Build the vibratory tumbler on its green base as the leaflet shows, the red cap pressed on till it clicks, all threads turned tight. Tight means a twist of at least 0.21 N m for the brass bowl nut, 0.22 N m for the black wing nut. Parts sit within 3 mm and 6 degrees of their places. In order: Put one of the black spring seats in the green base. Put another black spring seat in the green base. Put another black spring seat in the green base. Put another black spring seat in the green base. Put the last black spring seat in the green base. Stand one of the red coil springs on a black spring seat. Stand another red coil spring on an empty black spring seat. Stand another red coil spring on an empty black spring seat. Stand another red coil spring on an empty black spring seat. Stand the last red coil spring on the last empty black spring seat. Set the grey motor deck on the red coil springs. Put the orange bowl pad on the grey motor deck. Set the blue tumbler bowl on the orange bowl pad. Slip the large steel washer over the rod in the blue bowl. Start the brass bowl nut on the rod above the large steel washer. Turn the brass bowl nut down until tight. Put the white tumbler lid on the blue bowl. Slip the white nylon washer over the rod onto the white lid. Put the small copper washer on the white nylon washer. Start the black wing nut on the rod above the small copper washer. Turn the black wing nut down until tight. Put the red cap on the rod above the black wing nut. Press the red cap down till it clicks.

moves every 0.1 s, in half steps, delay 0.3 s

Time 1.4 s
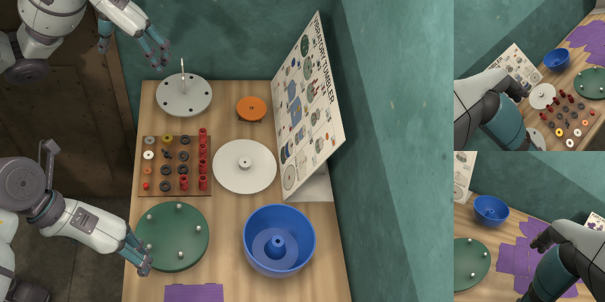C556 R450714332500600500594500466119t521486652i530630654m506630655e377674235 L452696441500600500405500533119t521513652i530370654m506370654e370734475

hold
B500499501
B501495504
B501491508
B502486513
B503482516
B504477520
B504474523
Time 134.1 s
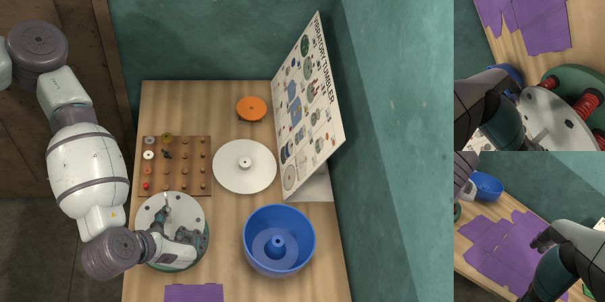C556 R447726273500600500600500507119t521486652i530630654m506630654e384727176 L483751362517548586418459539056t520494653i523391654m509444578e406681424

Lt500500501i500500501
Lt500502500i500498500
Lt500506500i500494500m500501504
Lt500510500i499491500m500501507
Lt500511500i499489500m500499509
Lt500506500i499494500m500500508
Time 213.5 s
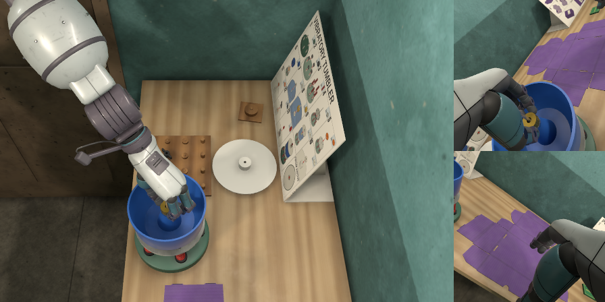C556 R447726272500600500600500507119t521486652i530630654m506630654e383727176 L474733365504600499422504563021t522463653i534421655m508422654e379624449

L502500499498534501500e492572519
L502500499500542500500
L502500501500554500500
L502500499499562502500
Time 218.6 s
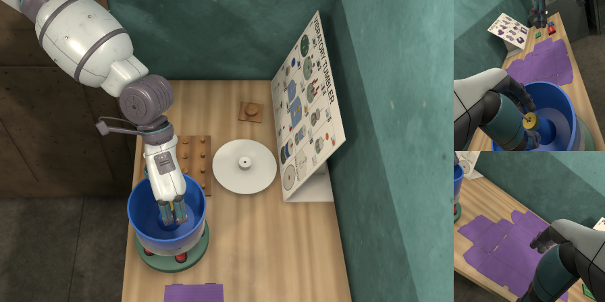C556 R447726273500600500600500507119t521486652i530630654m506630654e383726176 L475733365502600498449503586038t521471653i533413655m509414655e378637453

L498498499501464498500e497474495
L497498497500462500500e492504506
L496506499502456501500e486540519
L502498501501452498500e485558521
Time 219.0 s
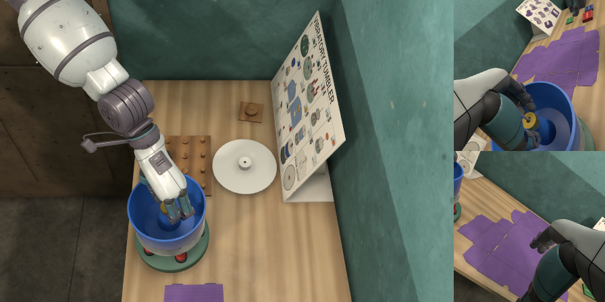C556 R447725273500600500600500507119t521486652i530630654m506630654e383726176 L475733365504600499427504568038t521471653i533413655m509414655e378628451

L502500501501448498500e490568518
L498504501502448501500e499564510
L500498500502438499500
L501496498502422499500e538520478
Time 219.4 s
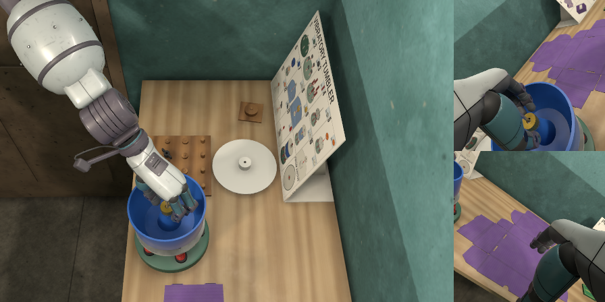C556 R447726273500600500600500507119t521486652i530630654m506630654e383727176 L474733365504600499409504541038t521471653i533413655m509414655e376639455

L499502496502410499500
L501502496502400499500e580506443
L499504498504392501500
L499500498503390503500e601498410
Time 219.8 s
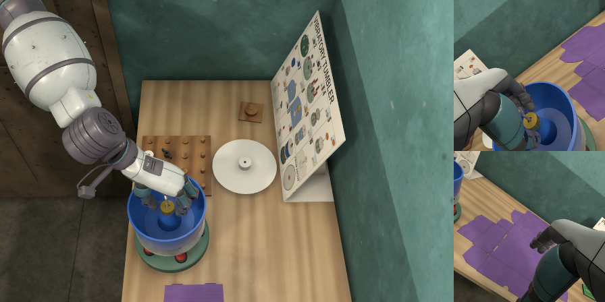C556 R447726273500600500600500507119t521486652i530630654m506630654e383727176 L474733365504600501400504491038t521471653i533413655m509414655e382645451

L499502496503388503500e599498403
L501500496505388504500
L499502496505394504500e572504413
L499502498505412506500e558466421
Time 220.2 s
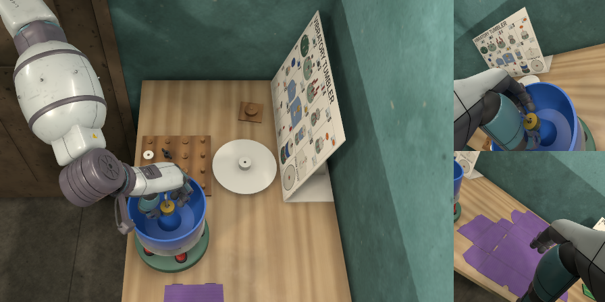C556 R447726273500600500600500507119t521486652i530630654m506630654e384727176 L474733365503600502436503423038t521471653i533413655m509414655e401646435

L499498498503434505500e543450434
L497498497503464505500
hold
hold
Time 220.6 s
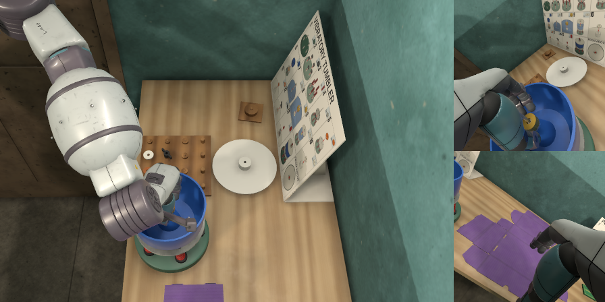C556 R447726273500600500600500507119t521486652i530630654m506630654e383727176 L475733365500600503501503400038t521471653i533413655m509414655e412642420

hold
hold
L500500500500500500500t500498500i500501500m500502500
L500500500t500495500i500505500m500505500
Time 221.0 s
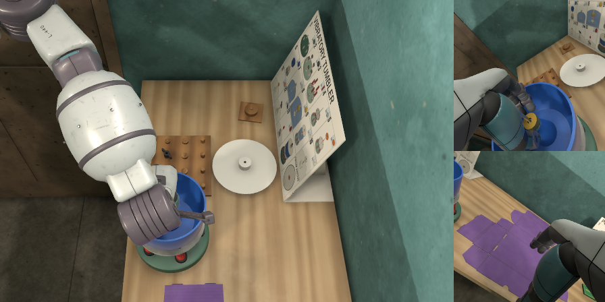C556 R447726273500600500600500507119t521486652i530630654m506630654e384727176 L474733364498600504511504401038t521471653i533413655m509414655e413641418

Lt500492500i500508500m500506500
Li500506500m500506500
Li500506500m500506500
Lt500499499i500501499m500501499
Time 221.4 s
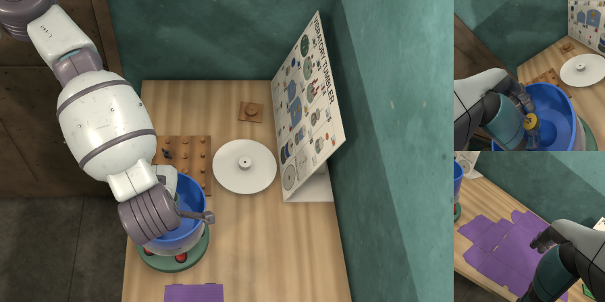C556 R447726273500600500600500507119t521486652i530630654m506630654e384727176 L474733364498600504511504401032t521468653i533415655m509417655e413641419

Lt501493498i500504498m500503498
Lt502486496i499507498m499505497
Lt502483496i499508498m499507498
L500500500500520500500i499509498
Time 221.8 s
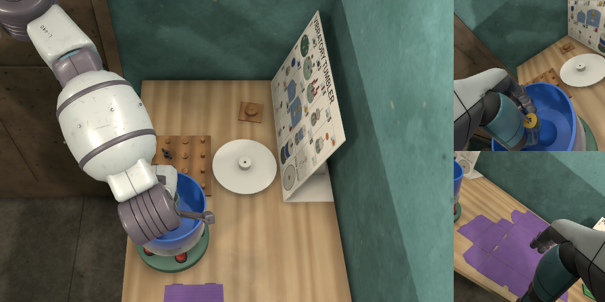C556 R447726273500600500600500507119t521486652i530630654m506630654e384727176 L474733364498600504511504401024t521465653i533420654m509422654e413641419

L499500502500546500500t502484496e483480520
L499500504499574498500i499510498m500506498
L499500504499596498500e451470558
L501500504498608499500e436472572
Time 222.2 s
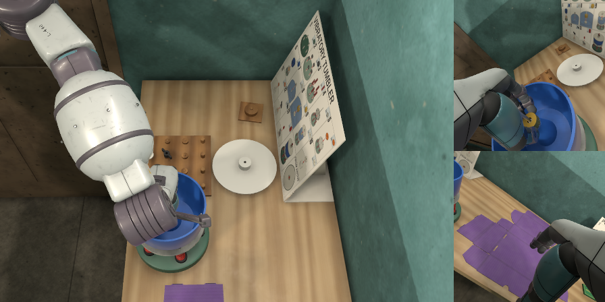C556 R447726273500600500600500507119t521486652i530630654m506630654e383727176 L474733364498600504495504400021t521464653i534420655m508424654e412639420

L501502504498612499500e419478586
L499502502496612499500
L499502502496612499500e404496588
L499502502496606499500
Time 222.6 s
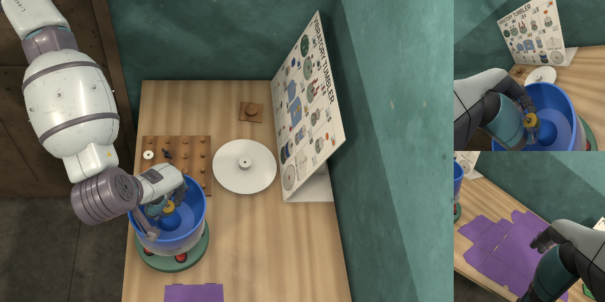C556 R447726273500600500600500507119t521486652i530630654m506630654e383727176 L474733365501600504428504431021t521464653i534421655m509424654e400634434

L499502502496596499500e424496558
L499502502496586501500
L500502500496568501500
L500502500496552501500e484476505
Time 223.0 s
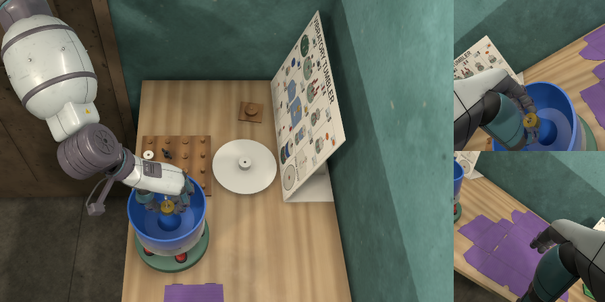C556 R447726273500600500600500507119t521486652i530630654m506630654e383727176 L474733365504600503400504500021t521464653i534421655m509424654e383632449

L500502500498546501500
L498502499498546501500
L500502500498542501500
L501502502498538501500e508482488
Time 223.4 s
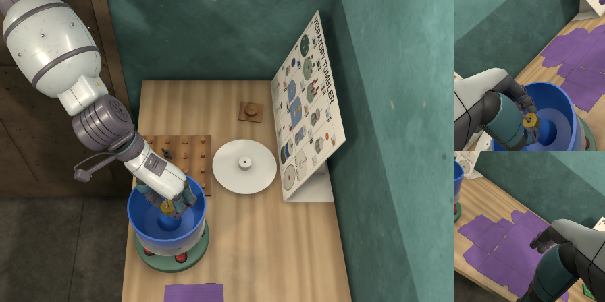C556 R447725273500600500600500507119t521486652i530630654m506630654e383726176 L475733365504600500410504543021t521464653i534421655m509424654e378627451

L502502501500534500500e500518506
L500502500500534500500e492556520
L500500500499534502500e490574524
L500502500499534502500e491578522
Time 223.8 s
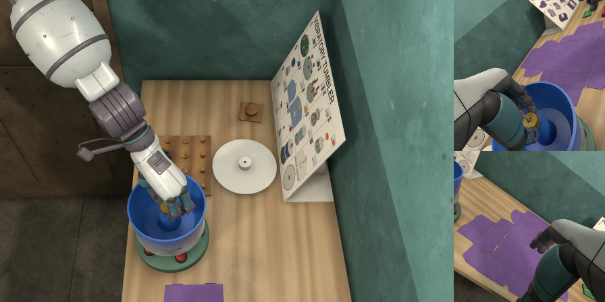C556 R447726272500600500600500507119t521486652i530630654m506630654e383727176 L475733365504600499426504567021t521464653i534421655m509424654e379624449

L501502498500536500500
L500502500500544500500
L500502500499556502500
L502502499499564502500
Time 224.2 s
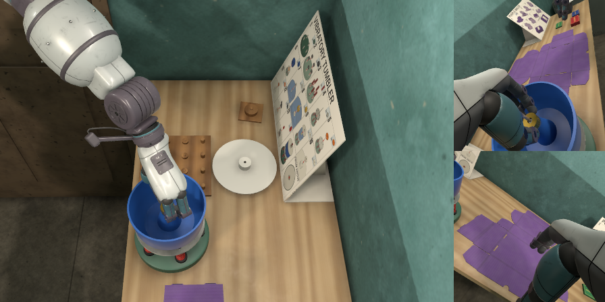C556 R447726273500600500600500507119t521486652i530630654m506630654e384727176 L475733365503600498445503583021t521464653i534421655m509424654e378638453

L502502499499574502500
L501502498500588500500e567530452
L501502498502602501500
L503502497502610501500e592514417
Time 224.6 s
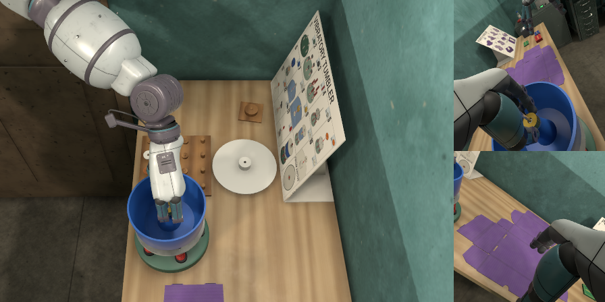C556 R447726273500600500600500507119t521486652i530630654m506630654e384727176 L475733365502600496488504599021t521464653i534421655m509424654e384649450

L501502496503612503500
L501502498506612502500e587498405
L501502498506610502500e579482405
L501502498506612500500e567474412
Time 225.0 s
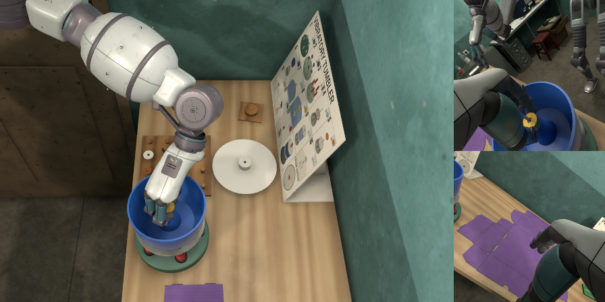C556 R447726273500600500600500507119t521486652i530630654m506630654e383726176 L475733364500600495561504579021t522464653i534421655m509424654e401653435

L501502498506606500500e553478424
L500502500506588500500t500484496i498510497m500504498
L500500500506564500500e521484465
L500500500504532499500
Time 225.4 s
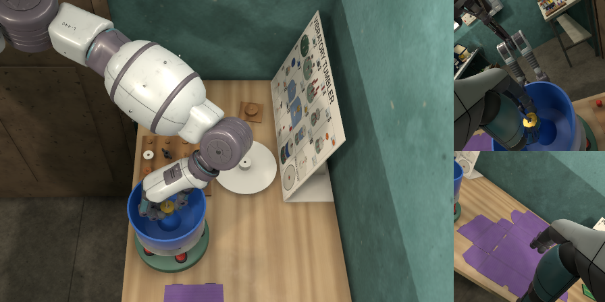C556 R447726273500600500600500507119t521486652i530630654m506630654e383727176 L474733364497600497599503511021t522464653i534421655m509425654e414650419

hold
hold
Lt501486496i499509497
L502500501t500494499i499504499m500502500
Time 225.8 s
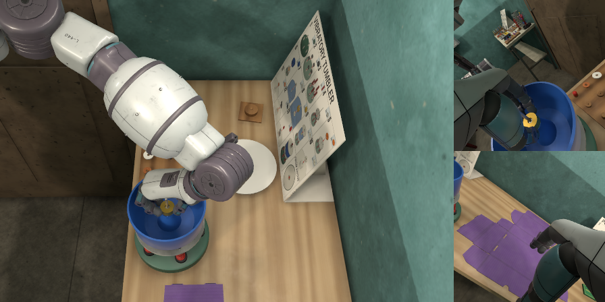C556 R447726273500600500600500507119t521486652i530630654m506630654e383727176 L474733364497600499598503483021t521464653i534421655m509424654e416648415

Lt500501500i500499500m500499500
hold
Lt500501500i500499500
Lt500501500m500499500
Lt500502500i500498500m500497500
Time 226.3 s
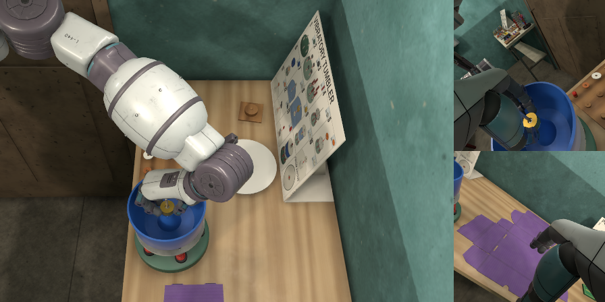C556 R447726273500600500600500507119t521486652i530630654m506630654e383727176 L474733364497600500598503483024t521466653i534419655m509423654e416648415

Lt500506500i500494500m500492500
Li500493499m500490500
Lt500503500i500496500m500493501
Li500499500
hold
Lm500501500
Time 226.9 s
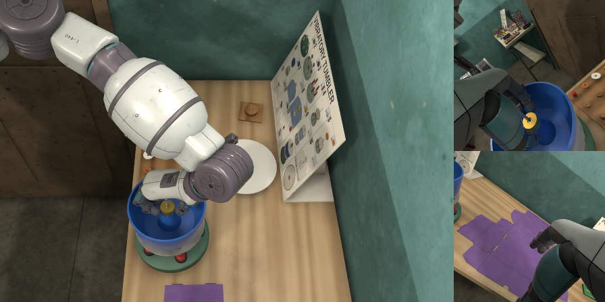C556 R447726273500600500600500507119t521486652i530630654m506630654e383727176 L475733364497600500598503483037t521471653i534413655m509414654e416648415

L500502500500480500500
L502502501500450500500e490508518
L503502505500422500500
L502500507500402500500e462512557
L500500506498390499500
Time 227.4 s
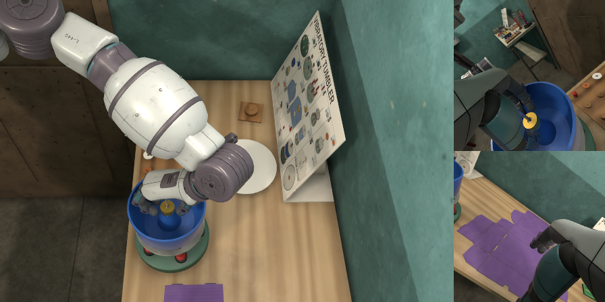C556 R447726273500600500600500507119t521486652i530630654m506630654e383727176 L475734364497600500600503493038t521471653i534413655m509413655e416649416

L499498504498388499500e432504586
L499500504496388499500
L499498504496388499500e411492592
L497500503496388499500
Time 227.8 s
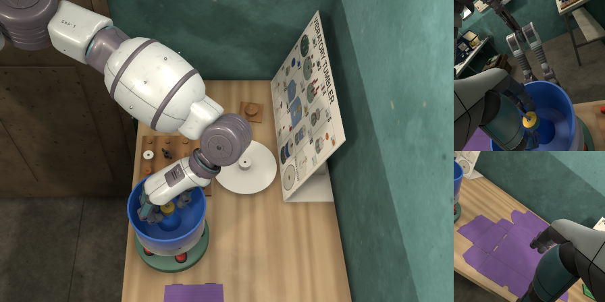C556 R447726273500600500600500507119t521486652i530630654m506630654e383727176 L475734364498600499579502561037t521471653i534413655m509413655e406651430

L497498503497392497500e407478578
L497498503495404496500
L498496501495420496500e436466545
L498500501497430497500
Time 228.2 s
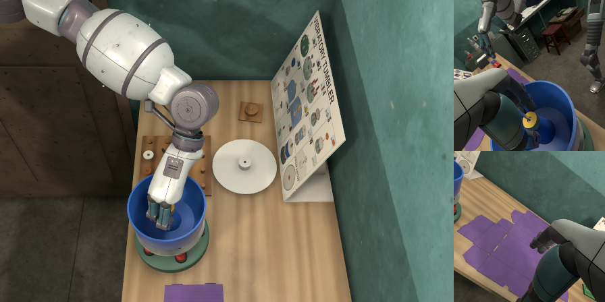C556 R447726273500600500600500507119t521486652i530630654m506630654e383727176 L475734365499600499510501599037t521471653i534413655m509413655e388648447

L498500499499438498500
L498498499499450498500e482442503
L498500499499458498500
L498500499501462498500e499442489
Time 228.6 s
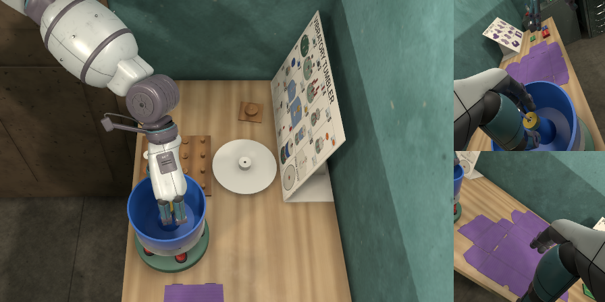C556 R447726273500600500600500507119t521486652i530630654m506630654e384727176 L475734365501600498454503589037t521471653i534413655m509413655e379640453

L496502501501464498500e498466493
L498500499501464498500e491488503
L498498499500460500500e488516511
L498500499500454500500e486546519
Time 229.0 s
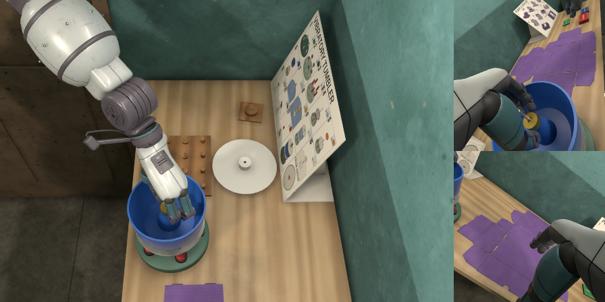C556 R447726273500600500600500507119t521486652i530630654m506630654e383727176 L475734365503600498429503570037t521471653i534413655m509413655e378629451

L498504499502450501500e487568521
L500500500502450499500e493568515
L502496501501446498500
L498502499501432498500
